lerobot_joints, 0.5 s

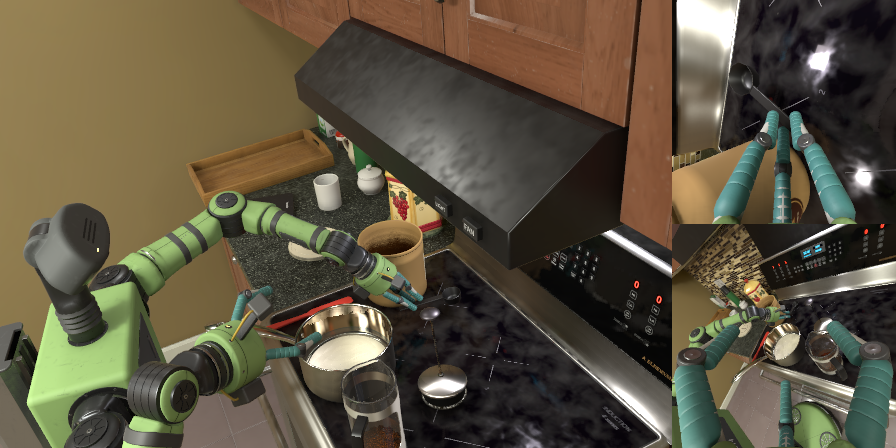R joints 97 90 -41 129 -61 60 9, 379 -215 399, 69 64 -33, 69 -73 4, 102. L joints 99 36 -108 84 -111 47 19, 684 163 60, 63 -13 -76, -54 -78 -32, 16. Torso joints 717. Camera 362 -930 983, 14 85 -52, 96 -24 -15
{"right_j1.pos": 96.8, "right_j2.pos": 89.7, "right_j3.pos": -41.2, "right_j4.pos": 128.9, "right_j5.pos": -61.3, "right_j6.pos": 60.2, "right_j7.pos": 9.0, "right_grip.pos": 100, "left_j1.pos": 98.9, "left_j2.pos": 35.9, "left_j3.pos": -108.2, "left_j4.pos": 83.7, "left_j5.pos": -110.8, "left_j6.pos": 47.1, "left_j7.pos": 18.9, "left_grip.pos": 16, "t1.pos": 717.0}

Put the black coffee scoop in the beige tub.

{"right_j1.pos": 95.0, "right_j2.pos": 98.6, "right_j3.pos": -44.4, "right_j4.pos": 120.2, "right_j5.pos": -49.4, "right_j6.pos": 62.3, "right_j7.pos": -9.8, "right_grip.pos": 100, "left_j1.pos": 110.2, "left_j2.pos": 33.0, "left_j3.pos": -104.9, "left_j4.pos": 81.6, "left_j5.pos": -101.3, "left_j6.pos": 63.4, "left_j7.pos": 28.6, "left_grip.pos": 0, "t1.pos": 717.4}
